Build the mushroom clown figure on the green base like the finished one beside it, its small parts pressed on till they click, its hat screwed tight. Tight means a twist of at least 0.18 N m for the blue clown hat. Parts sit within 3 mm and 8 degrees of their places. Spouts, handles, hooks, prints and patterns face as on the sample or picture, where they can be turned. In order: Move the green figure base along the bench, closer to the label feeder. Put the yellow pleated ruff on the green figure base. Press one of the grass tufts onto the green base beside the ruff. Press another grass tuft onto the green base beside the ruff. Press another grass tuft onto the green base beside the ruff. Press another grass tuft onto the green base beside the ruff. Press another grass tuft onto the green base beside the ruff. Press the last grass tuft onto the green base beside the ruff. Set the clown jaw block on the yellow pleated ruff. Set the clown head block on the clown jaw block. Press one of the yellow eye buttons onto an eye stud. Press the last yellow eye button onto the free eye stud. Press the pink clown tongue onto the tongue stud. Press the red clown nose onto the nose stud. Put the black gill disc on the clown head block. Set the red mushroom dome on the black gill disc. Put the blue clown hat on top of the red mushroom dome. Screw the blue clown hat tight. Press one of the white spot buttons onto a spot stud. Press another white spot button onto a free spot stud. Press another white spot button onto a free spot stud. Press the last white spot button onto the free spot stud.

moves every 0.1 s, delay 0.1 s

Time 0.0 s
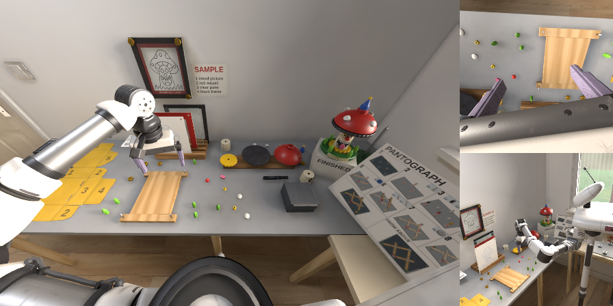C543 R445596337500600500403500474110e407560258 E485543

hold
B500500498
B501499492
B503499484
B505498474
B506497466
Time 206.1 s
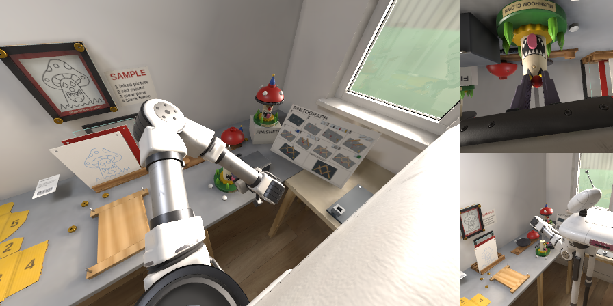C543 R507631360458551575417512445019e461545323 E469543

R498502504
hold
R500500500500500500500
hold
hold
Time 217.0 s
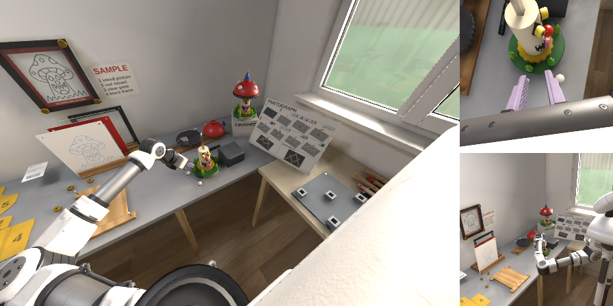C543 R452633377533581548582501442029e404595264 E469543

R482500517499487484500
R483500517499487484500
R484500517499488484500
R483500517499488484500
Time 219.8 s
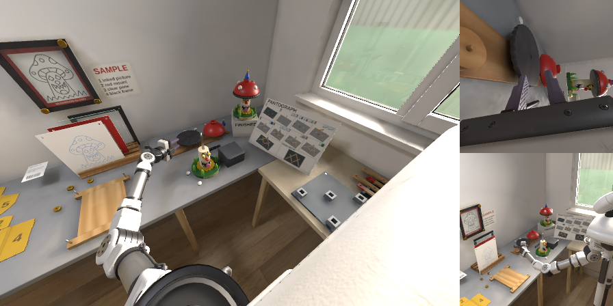C543 R425639426534525591509403523029e422622285 E469543

hold
R500510502500500500496
R501521505
R503530510
R504530515
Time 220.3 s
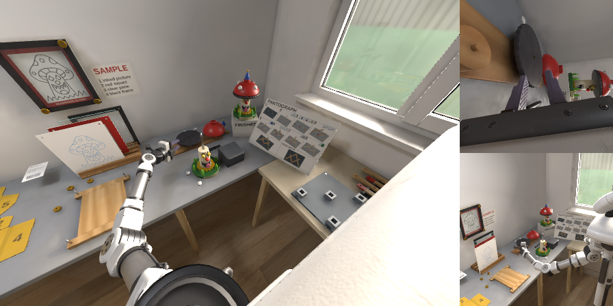C543 R425643428534525591508403523029e424623286 E469543

R506523520
R508513524
R508504523
R507501518
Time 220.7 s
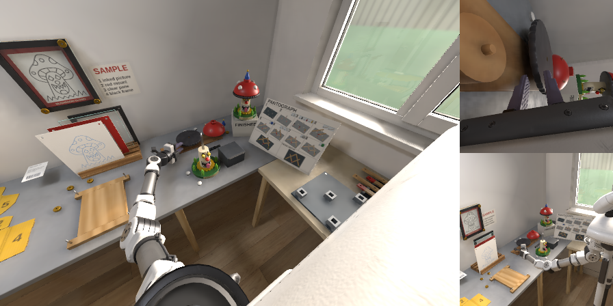C543 R426651434534524591508403523025e432624296 E469543

R503500510
hold
hold
hold
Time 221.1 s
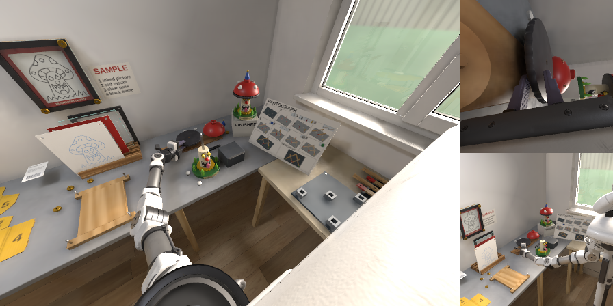C543 R429652440534525591508403523025e436622302 E469543

hold
hold
hold
R499500500
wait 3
R500500500500500500475
hold
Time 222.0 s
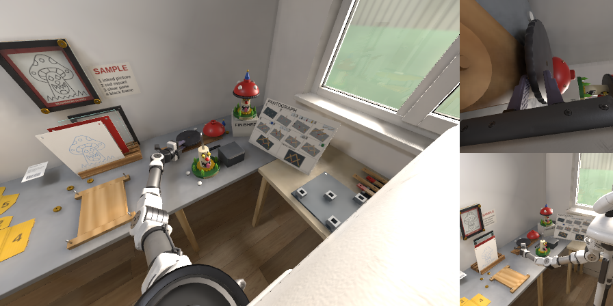C543 R429652440533525591508403523025e436622302 E469543

hold
hold
R500502500500500500500
hold
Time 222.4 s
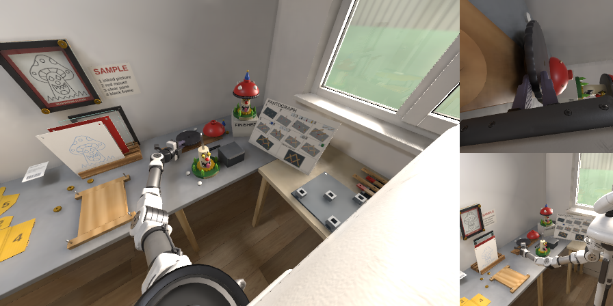C542 R428651440534523591508403522016e436622302 E469543

hold
hold
R500495500
R499485499
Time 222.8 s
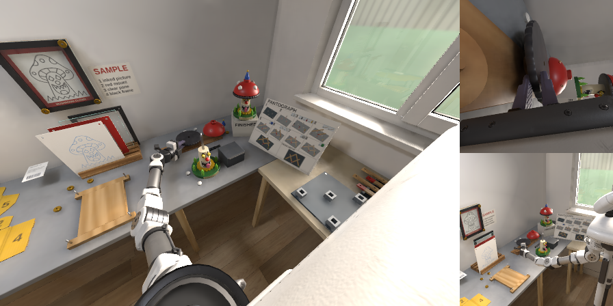C542 R428651440534522592508402521015e436622302 E469543

R492475497498500501500
R485472492
R477465482501500500500
R477464470502500499500
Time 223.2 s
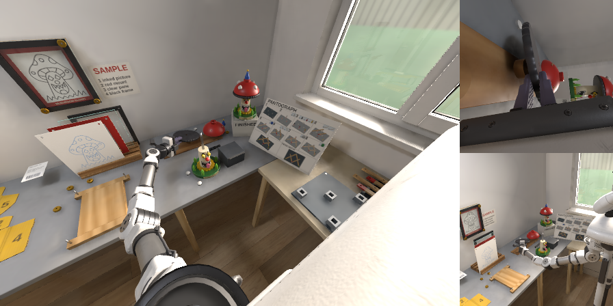C543 R425641438533524591508403522012e431619298 E469543

R480466461503500499500
R487467456503501499500
R494470452504501498500
R499471450e483510448
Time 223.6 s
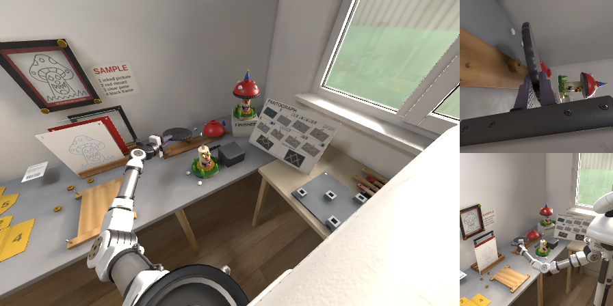C543 R418629425533521592507402519012e420619283 E469543

R504473449504500498500e487511448
R506474449504500499500e490508448
R509476449504501499500
R510477449503501499500
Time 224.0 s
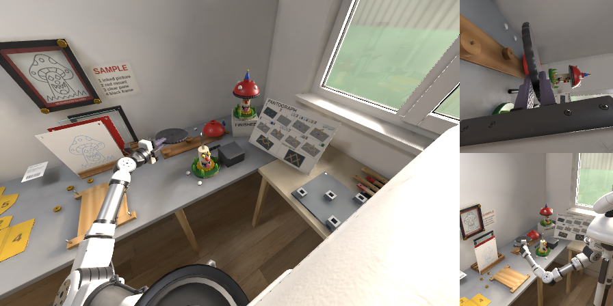C543 R419617402533516593506401515012e413622261 E469543

R512478448504501498500
R513479448504500498500
R515479448504501498500
R517479449504501499500
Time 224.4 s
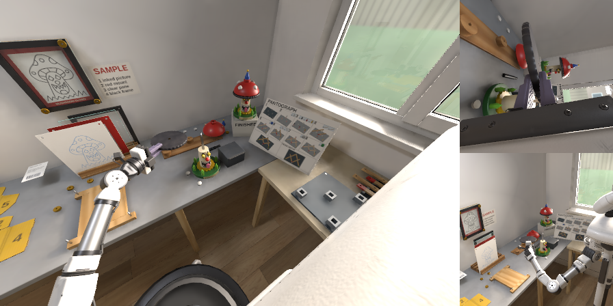C543 R422610384534512593504401511012e412624241 E469543

R520480450504501499500
R523481452504500499500e517510457
R530482456504500498500
R537484463505501498500
